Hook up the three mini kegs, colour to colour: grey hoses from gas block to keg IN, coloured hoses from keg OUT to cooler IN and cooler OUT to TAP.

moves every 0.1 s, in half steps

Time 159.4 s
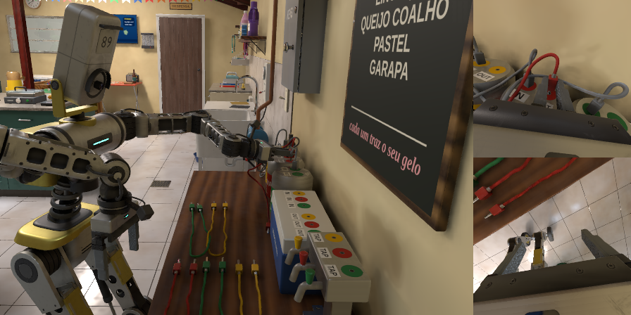C516 R435615427500600500473500404110e376534397 L548586556595516527528500404017e465570605

L504552503500500513500
L504558504
L504560504501498515500
L504560504
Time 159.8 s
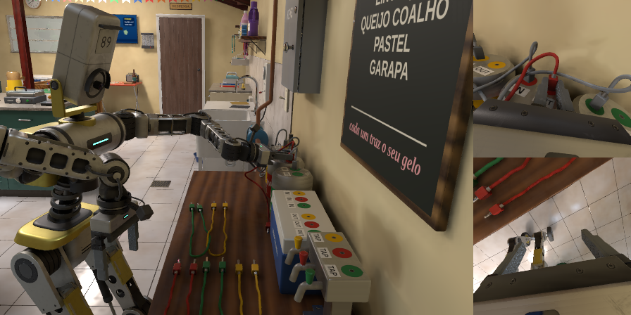C516 R435615427500600500473500404110e376534397 L548589556595515528528500404017e465572605

L504560504500500513500
L504558504502500513500
L504544503501500511500
L503526501500500509500
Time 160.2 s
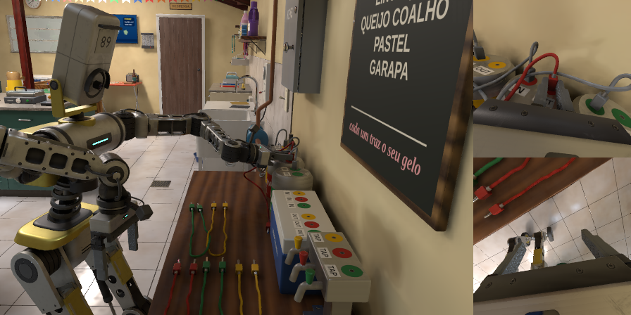C516 R435615427500600500473500404110e376534397 L548589556595514528528500404017e465572605

L501510502500502504500e499492503
L500494500498502501500
L500490500
hold
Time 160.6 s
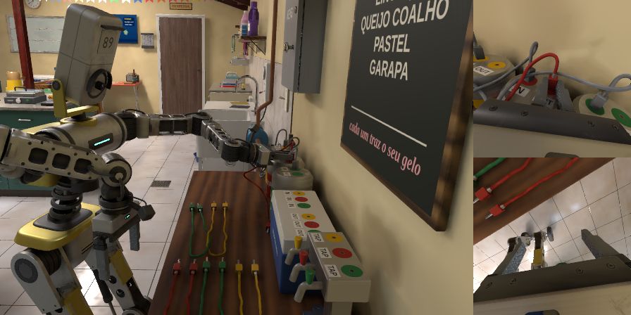C516 R436615428500600500473500404110e376535397 L548589556595515527528500404017e465571605

L500490500499500498500
hold
hold
L498498501500500500500
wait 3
